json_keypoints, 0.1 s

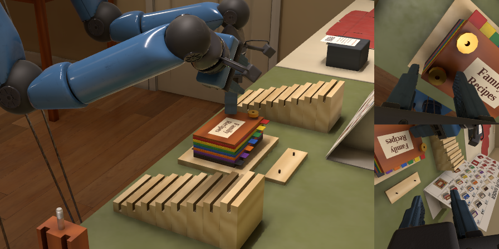R 591 -15 1067, 30 76 -58, 21 54 82, 40. L 546 192 916, 0 0 -100, 15 -99 0, 50. Base. Camera 711 -1056 1476, -19 88 -44, 98 21 -1
{"right": {"points": [554.2, -106.3, 1136.6, 584.2, -31.4, 1042.9, 596.8, 0.9, 1091.9]}, "left": {"points": [546.4, 192.4, 1035.6, 551.6, 157.0, 915.7, 540.8, 226.6, 915.5]}, "base": [0.0, 0.0, 0.000]}

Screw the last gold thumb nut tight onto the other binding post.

{"right": {"points": [554.2, -106.5, 1137.1, 584.3, -31.5, 1043.3, 596.9, 0.7, 1092.4]}, "left": {"points": [548.4, 194.5, 1070.2, 556.6, 158.2, 950.8, 543.9, 227.5, 949.7]}}
